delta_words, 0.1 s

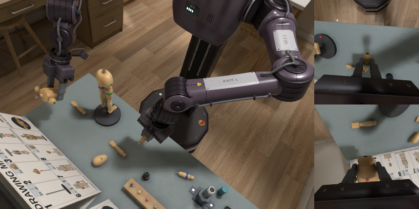R -271 683 495, -21 88 -42, 74 -14 -66, 52. L 63 748 381, -19 98 9, 75 20 -63, 17. Base. Camera 827, 11 81 57, 99 -13 0

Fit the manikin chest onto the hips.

R right 16 up 55 away 9 tipnear 11 ccw 1 tipleft 10 close 10 L left 4 up 20 away 12 tipaway 11 ccw 10 tipright 1 close 17 B500500500
